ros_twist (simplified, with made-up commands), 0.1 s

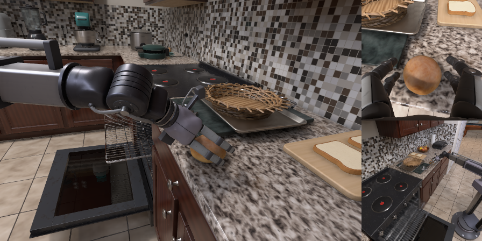R 432 -758 390, 63 -45 -64, -58 -81 0, 101, tips 19 -58 147, 18 59 147, -18 59 147, -18 -59 147. Camera 11 -863 658, 82 37 -44, 43 -90 5

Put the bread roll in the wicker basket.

twist: {linear: {x: 0.000, y: 0.000, z: 0.000}, angular: {x: 0.00, y: 0.00, z: 0.00}}
gripper: {position: 0.078}
thumb: {thumb_x: 0.000, thumb_y: 0.000, thumb_z: 0.000}
index: {index_x: 0.000, index_y: -0.016, index_z: 0.000}
middle: {middle_x: 0.000, middle_y: -0.018, middle_z: 0.000}
ring: {ring_x: 0.000, ring_y: 0.018, ring_z: 0.000}
